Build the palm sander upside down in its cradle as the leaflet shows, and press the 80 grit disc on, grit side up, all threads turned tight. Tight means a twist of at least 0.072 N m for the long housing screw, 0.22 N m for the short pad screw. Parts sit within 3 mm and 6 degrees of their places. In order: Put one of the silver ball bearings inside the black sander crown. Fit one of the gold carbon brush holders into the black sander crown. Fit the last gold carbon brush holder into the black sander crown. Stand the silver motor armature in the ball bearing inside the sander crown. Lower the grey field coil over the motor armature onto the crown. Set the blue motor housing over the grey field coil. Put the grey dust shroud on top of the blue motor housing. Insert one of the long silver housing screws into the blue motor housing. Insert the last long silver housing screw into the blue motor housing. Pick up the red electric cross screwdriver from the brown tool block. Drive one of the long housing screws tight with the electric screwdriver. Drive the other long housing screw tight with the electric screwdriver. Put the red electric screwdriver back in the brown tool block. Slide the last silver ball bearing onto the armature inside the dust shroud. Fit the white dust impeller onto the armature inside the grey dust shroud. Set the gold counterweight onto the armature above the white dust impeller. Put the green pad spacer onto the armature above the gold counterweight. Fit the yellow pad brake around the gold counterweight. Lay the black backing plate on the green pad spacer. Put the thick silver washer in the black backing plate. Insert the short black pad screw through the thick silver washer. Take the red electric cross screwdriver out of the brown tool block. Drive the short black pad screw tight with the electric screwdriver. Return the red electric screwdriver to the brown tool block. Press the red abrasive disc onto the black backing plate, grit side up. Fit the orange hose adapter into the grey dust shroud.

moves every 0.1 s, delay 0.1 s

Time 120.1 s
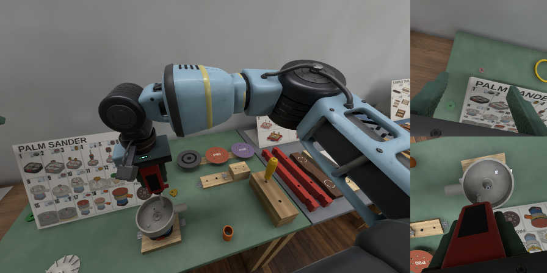C537 R463582308500600500406500467042e540524314 L347549331483582554596500529078e365525228 E484536

hold
R500507500499500500500
hold
hold
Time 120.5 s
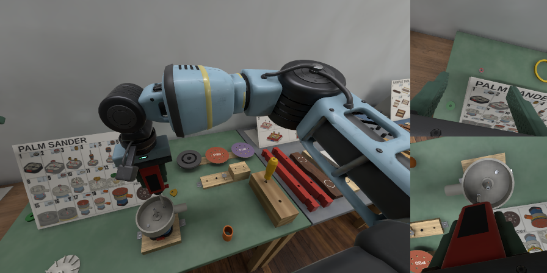C537 R463582308500600500406500467042e540524314 L347549331483582555596500529078e365525228 E484536

R500507500
hold
R500507500
hold
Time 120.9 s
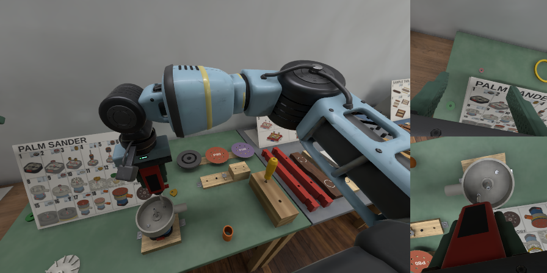C537 R463582308500600500406500467042e540524314 L347549331483582555596500529078e365525228 E484536

R500507500
hold
R500507500
R500508500
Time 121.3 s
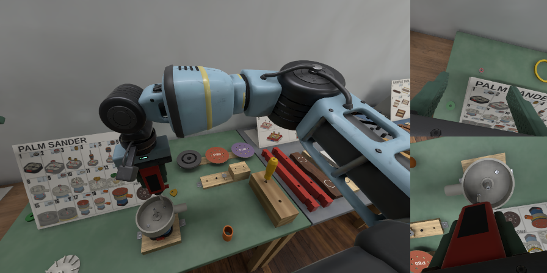C537 R463583308500600500406500467042e540524314 L347549331483582555596500529078e365525228 E484536

hold
R500507500
hold
R500507500
